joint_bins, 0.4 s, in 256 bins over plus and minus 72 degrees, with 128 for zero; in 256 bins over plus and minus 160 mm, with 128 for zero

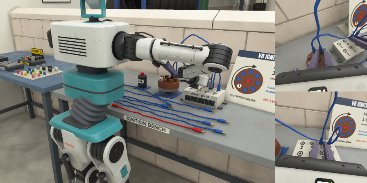R joints 84 84 -117 130 -9 -56 103, 510 -390 99, 89 -16 -43, -18 -98 0, 21. L joints 96 -7 -103 92 45 -71 93, 511 -177 137, 70 -26 -66, -35 -94 0, 21. Torso joints 391. Base. Camera -728 -795 521, 77 54 -34, 57 -82 -1

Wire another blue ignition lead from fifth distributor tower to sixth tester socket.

130 144 132 141 138 128 122 55 135 135 134 145 132 120 134 53 128 128 128 128
